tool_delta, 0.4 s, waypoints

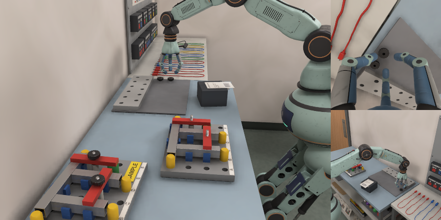R 26 455 1498, 1 100 -1, 3 -1 -100, 43, tips 0 -30 146, 25 15 146, -26 14 146. Base. Camera 1370, 0 41 91, 100 0 0

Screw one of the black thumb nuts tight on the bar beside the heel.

R498492518501499500501t500499500i500501499m501500499 B500500500
